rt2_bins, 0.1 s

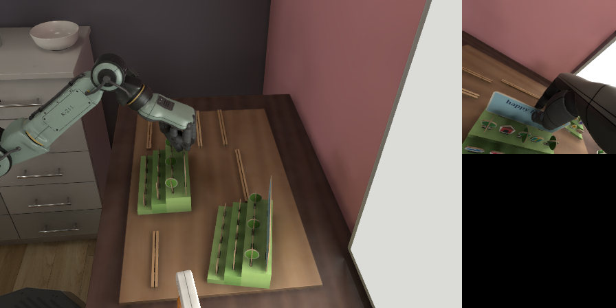R 488 -377 141, 9 -10 -99, 50 -86 13, 0, tips 20 45 148, 23 64 150, 8 54 76, -13 52 68. Base. Camera -143 -947 797, 65 43 -63, 58 -82 3

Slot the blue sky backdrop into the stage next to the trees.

0 128 128 128 128 128 128 255 128 125 128 128 131 128 128 128 129 128 127 129 128 128 128
